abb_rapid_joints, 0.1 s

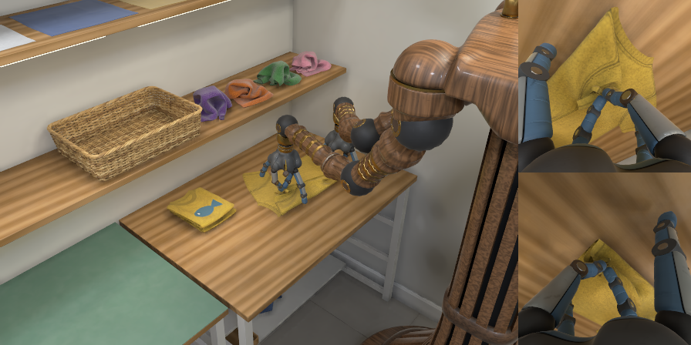R joints -40 55 97 83 -55 -80 -137, 683 -316 34, 0 0 -100, 1 100 0, 0, tips 0 -9 179, 123 0 175, 0 10 179, -126 0 173. L joints -37 36 25 61 -16 -90 -76, 750 -37 46, 7 1 -100, 1 100 1, 0, tips 0 7 179, 115 0 177, -1 -10 178, -116 0 177. Torso joints 461. Base. Camera -354 1167 1196, 60 -58 -55, -71 -70 -3
T_ROB_R: MoveAbsJ [-40.0,54.5,97.0,82.6,-54.8,-79.9,-137.2], vmax, fine, tool0;
T_ROB_R: g_MoveTo 0.0;
T_ROB_R: Set_thumb [0.0,-9.0,179.1];
T_ROB_R: Set_index [122.9,0.0,174.8];
T_ROB_R: Set_middle [-0.2,10.3,179.5];
T_ROB_R: Set_ring [-126.0,0.0,173.0];
T_ROB_L: MoveAbsJ [-36.6,36.1,24.7,61.2,-15.7,-90.2,-75.8], vmax, fine, tool0;
T_ROB_L: g_MoveTo 0.0;
T_ROB_L: Set_thumb [0.0,7.2,179.1];
T_ROB_L: Set_index [115.3,0.0,177.1];
T_ROB_L: Set_middle [-1.4,-9.8,178.1];
T_ROB_L: Set_ring [-115.5,0.0,177.2];
Set_torso [460.9];
Set_base [0.0,0.0,0.0];

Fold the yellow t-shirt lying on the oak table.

T_ROB_R: MoveAbsJ [-39.6,54.2,96.8,81.6,-54.7,-79.4,-136.8], vmax, fine, tool0;
T_ROB_R: Set_thumb [0.0,23.6,154.5];
T_ROB_R: Set_index [128.8,0.0,170.4];
T_ROB_R: Set_middle [-0.2,-35.3,140.8];
T_ROB_R: Set_ring [-128.8,0.0,171.1];
T_ROB_L: MoveAbsJ [-35.9,36.8,24.5,58.6,-15.9,-88.0,-75.6], vmax, fine, tool0;
T_ROB_L: Set_thumb [0.0,-24.0,155.2];
T_ROB_L: Set_index [115.8,0.0,177.3];
T_ROB_L: Set_middle [0.4,32.7,142.0];
T_ROB_L: Set_ring [-115.5,0.0,176.5];
Set_base [0.0,0.1,0.0];
